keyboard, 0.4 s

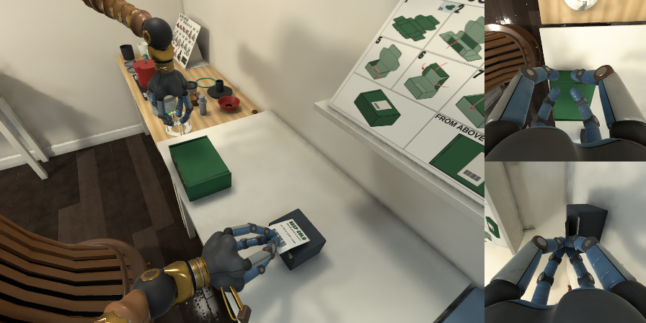R 90 541 274, 85 21 48, -48 69 54, 3, tips 0 -11 179, 11 0 180, 0 12 179, -11 0 180. L -236 487 729, 0 100 0, 29 0 96, 39, tips 0 30 179, 30 0 179, 0 -29 179, -29 0 179. Base. Camera 651, 2 70 72, 100 -3 0

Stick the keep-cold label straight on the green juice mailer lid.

R> a10 r37 s6 x3 thumb 0 -1 1 index 1 0 1 middle 0 1 1 ring -1 -1 1
